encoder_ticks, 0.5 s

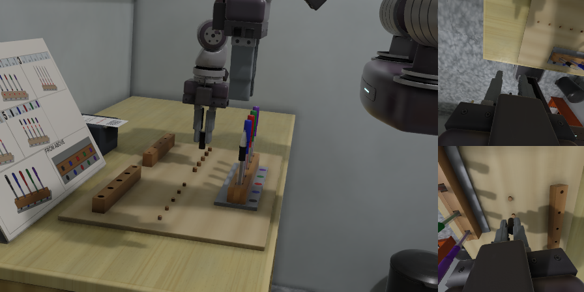R joints -14 39 32 80 0 28 -76, 471 -84 81, 1 0 -100, 100 1 1, 14. L joints 25 -2 34 106 0 42 -24, 347 320 256, 0 0 -100, 1 -100 0, 34. Torso joints 763. Base. Camera 256 1071 369, 15 -96 -25, -98 -17 9
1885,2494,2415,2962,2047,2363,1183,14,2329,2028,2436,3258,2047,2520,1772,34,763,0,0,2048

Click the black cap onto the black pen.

1746,2358,2395,3048,2049,2438,1320,0,2328,2028,2436,3257,2047,2520,1772,34,763,0,0,2048
